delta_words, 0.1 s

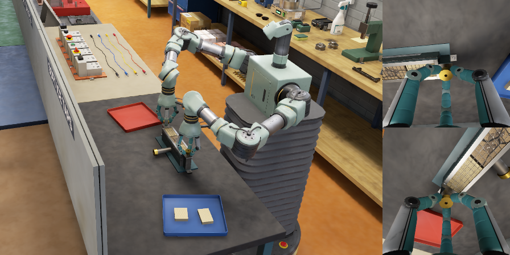R -41 1013 1750, 0 100 0, -86 0 -51, 20, tips 0 -18 145, 15 9 145, -16 10 146. L 64 1013 1510, 0 100 0, 75 0 -66, 21, tips 0 17 146, 16 -9 146, -16 -9 146. Base. Camera 1109, 4 51 86, 100 -7 0

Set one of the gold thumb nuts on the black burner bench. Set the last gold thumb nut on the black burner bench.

R right 0 ccw 7 close 15t500524486i471484478m530481477 L right 0 ccw 7 close 15t500478488i474516483m528516481 B500500500
